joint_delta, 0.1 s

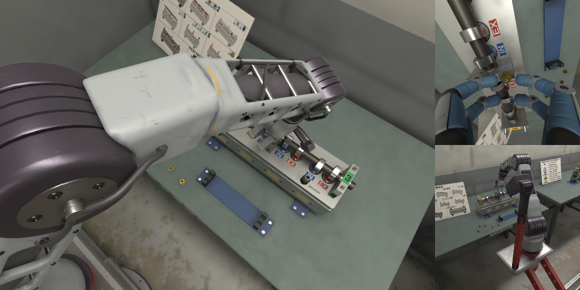R joints 18 38 81 13 61 170, 873 -151 1058, 5 19 -98, -97 25 0, 25, tips 18 -21 131, 18 20 131, -18 19 130, -18 -19 130. Torso joints 470. Base. Camera 558 -249 1639, 32 28 -91, 65 -76 -1

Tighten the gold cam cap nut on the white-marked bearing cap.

R500500500500500500498t500502500i500500500m500500500r500501500
